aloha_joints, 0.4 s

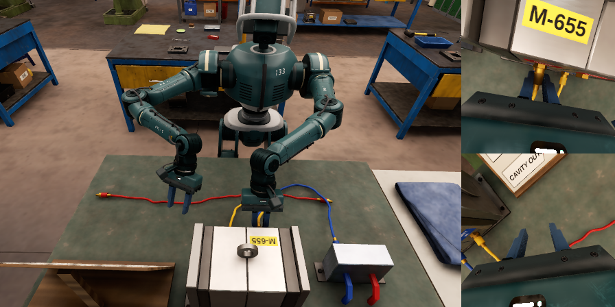R joints 86 50 -87 98 62 -83 76, 562 -281 966, 39 -19 -90, -45 -89 0, 45. L joints 94 -4 -99 46 -99 71 -126, 648 -32 980, 39 -1 -92, 1 -100 1, 18. Torso joints 394. Base. Camera 1055 -124 1639, -74 1 -67, -1 100 2
[1.642, -0.078, -1.724, 0.801, -1.727, 1.246, -2.203, 0.16, 1.499, 0.864, -1.520, 1.708, 1.090, -1.454, 1.332, 0.41, 0.394, 0.000, 0.000, 0.000]

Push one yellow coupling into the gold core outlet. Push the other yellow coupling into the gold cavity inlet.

[1.642, -0.077, -1.724, 0.802, -1.727, 1.246, -2.203, 0.41, 1.499, 0.864, -1.520, 1.708, 1.090, -1.454, 1.332, 0.41, 0.394, 0.000, 0.000, 0.000]
